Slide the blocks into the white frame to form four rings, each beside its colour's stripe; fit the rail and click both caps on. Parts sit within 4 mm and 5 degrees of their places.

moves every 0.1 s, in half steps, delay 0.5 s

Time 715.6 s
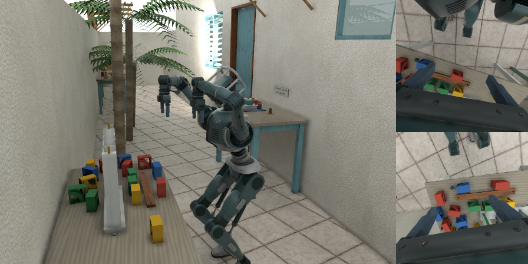C516 R449610745500600499537499407110e470570816 L500611704500600500537500407110e547571646

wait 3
R500502500e498494503 Le499494497
Re495488504 L500502500e499488494
Re495486504 Le499486494
Re495484504 Le499484494
Re495482504 Le497482493
Re494478506 Le497478493
Re494476506 Le497476493
Re492474505 Le495474492
R502502501e491472506 L498502499e495472492
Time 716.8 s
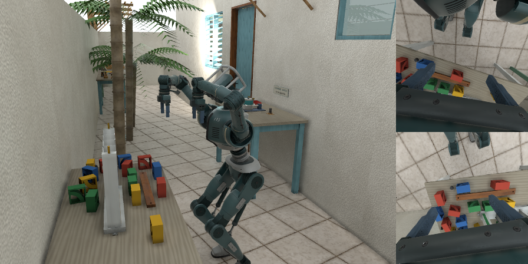C516 R449610745500600499537499407110e469567817 L500611704500600500537500407110e546568645

Re491470506 Le493470493
Re491470504 Le493468493
Re491470504 Le492468495
Re491470504 L500500500e492468495
Re490470501 Le492468495
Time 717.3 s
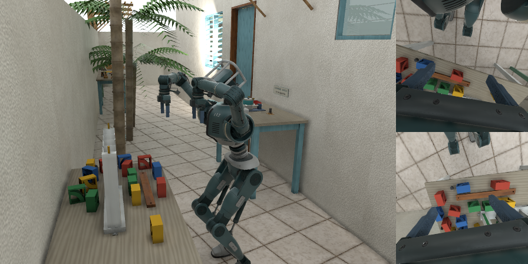C516 R449610745500600499537499407110e468560819 L501611704500600500537500407110e545561643

R501500498e490470501 Le490468496
Re490470501 Le489468495
R502500501e490470501 L498500499e488468497
Re491470499 Le488468497
Re491470499 Le487468499
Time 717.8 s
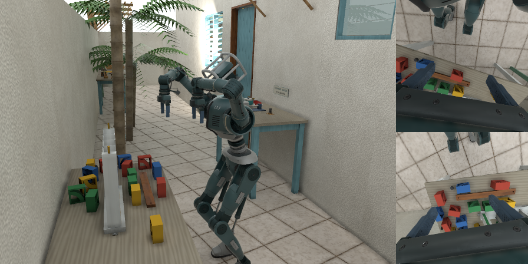C516 R449610746500600499536499407110e465552819 L500611704500600500537500407110e543553641

Re489470498 Le487468499
Re490470496 Le487468499
R500498500e490470496 Le486468500
Re490472496 Le486470500
Re492476497 L500498500e486476500
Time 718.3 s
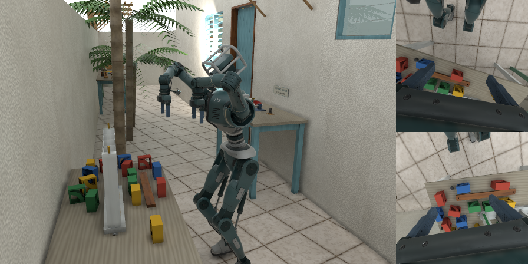C516 R449610745500600499536499407110e462544819 L500611704500600501537500407110e540544640

Re495482497 Le490480501
Re497486498 Le492484502
R502498501e497488498 Le493488500
Re498490499
L498498499
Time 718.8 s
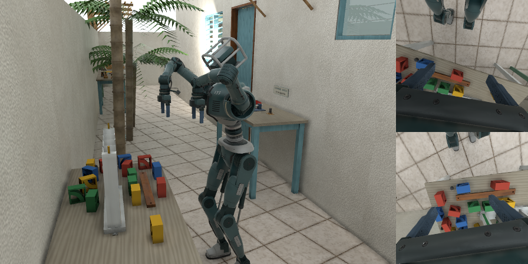C516 R449610746499600499536500407110e459536818 L501611704501600501537500407110e536535640

hold
hold
hold
L501500503500498500500
L497502508504494500500
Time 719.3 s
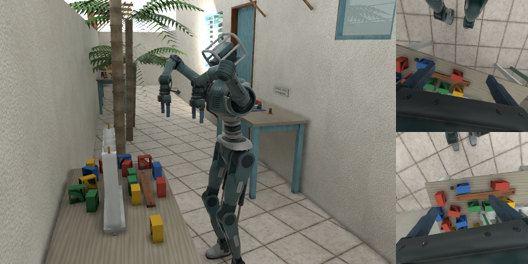C516 R449610746499600499536500407110e459533817 L501611704500600501537501407110e534533640

L493506515512486500500
L489508521520478498500
L485512528527470498500e494534475
L479514534534462495500e493546470
L474512538540452492500e497552467
L467510541545444488500e503558466
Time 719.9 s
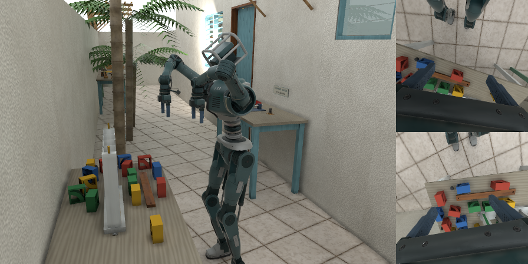C516 R449610746499600499536500407110e459533817 L500611705500600503540503408110e534533640

L461508539550436484500e507566467
L454508532553430479500e514572464
L446506522557424474500e520576465
L440508509561418468500e528578468
L436512493562414461500e539578468
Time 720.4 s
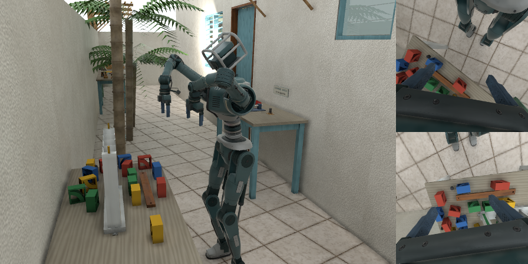C516 R449610746499600499536500407110e459533817 L494614714498594533571525434110e533546632

L433518472565412458500e544576476
L433526453566412456500e552572478
Re500498500 L440536434567412455500e560568484
L450546414567412455500e567560488
L463556398566414456500e569546492
